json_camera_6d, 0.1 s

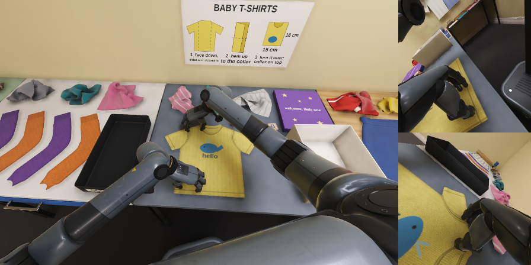R -20 -20 820, 0 60 80, -100 -4 3, 48, tips 17 14 123, 26 79 124, 6 79 124, -16 80 121. L -39 206 647, 1 61 79, -100 -4 4, 48, tips 17 -15 124, 26 -79 125, 6 -79 125, -16 -80 121. Base. Head -14 53. Camera 663, 0 -61 -79
{"right": {"position": [-0.020, -0.020, 0.820], "rotation": [-0.050, 0.796, -0.604, -0.999, -0.038, 0.031], "gripper": 0.048, "thumb": [0.017, 0.014, 0.123], "index": [0.026, 0.079, 0.124], "middle": [0.006, 0.079, 0.124], "ring": [-0.016, 0.080, 0.121]}, "left": {"position": [-0.039, 0.206, 0.647], "rotation": [-0.057, 0.789, -0.612, -0.998, -0.040, 0.041], "gripper": 0.048, "thumb": [0.017, -0.015, 0.124], "index": [0.026, -0.079, 0.125], "middle": [0.006, -0.079, 0.125], "ring": [-0.016, -0.080, 0.121]}, "base": [0.000, 0.000, 0.000], "head": [-0.248, 0.918]}

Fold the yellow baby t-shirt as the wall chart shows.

{"right": {"position": [-0.021, -0.019, 0.819], "rotation": [-0.049, 0.796, -0.604, -0.999, -0.039, 0.031], "gripper": 0.048, "thumb": [0.017, 0.015, 0.123], "index": [0.026, 0.078, 0.125], "middle": [0.006, 0.078, 0.124], "ring": [-0.016, 0.079, 0.121]}, "left": {"position": [-0.038, 0.206, 0.647], "rotation": [-0.057, 0.789, -0.612, -0.998, -0.041, 0.041], "gripper": 0.048, "thumb": [0.017, -0.014, 0.124], "index": [0.027, -0.079, 0.125], "middle": [0.006, -0.078, 0.124], "ring": [-0.016, -0.080, 0.121]}, "base": [0.000, 0.000, -0.001], "head": [-0.248, 0.918]}
